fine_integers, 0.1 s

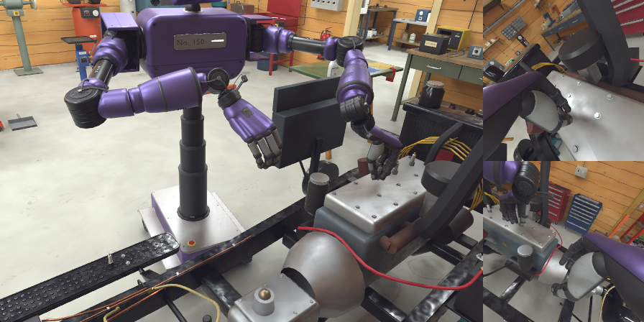R 714 34 1018, -6 30 -95, 96 27 3, 66, tips 26 36 218, 37 128 220, 7 128 219, -22 129 212, -48 132 191. L 895 500 917, 1 6 -100, -23 -97 -6, 9, tips 26 -61 218, 37 -93 219, 7 -100 220, -22 -91 213, -48 -95 191. Camera 1799 -675 1677, -77 43 -47, 46 88 5
71354,3365,101827,-17378,-23158,-3086,6565,2630,3603,21788,3655,12789,21970,683,12787,21930,-2184,12881,21248,-4766,13209,19116,89453,50050,91668,-30631,3503,-94,900,2632,-6108,21779,3693,-9267,21941,723,-9989,21951,-2212,-9126,21289,-4838,-9473,19096

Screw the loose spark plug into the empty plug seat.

71320,3388,101905,-17364,-23164,-3092,6615,2632,3545,21754,3638,12706,21995,657,12781,21960,-2183,12882,21244,-4770,13225,19116,89543,50180,91457,-30711,1492,26,0,2498,-7829,21273,3593,-8467,21641,723,-9088,21551,-2213,-9122,21291,-4831,-9548,19097
